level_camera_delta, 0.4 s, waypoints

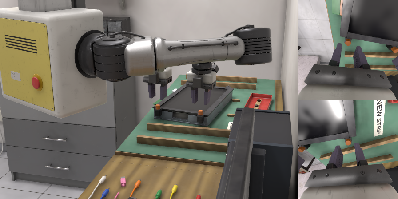R 178 468 1417, 0 100 0, 90 0 -43, 34. L 24 468 1488, 0 100 0, 91 0 -42, 34. Base. Camera 586, -1 31 95, 100 2 0

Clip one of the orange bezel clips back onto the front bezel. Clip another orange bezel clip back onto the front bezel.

R501501500500499500500 L499501500 B501498516
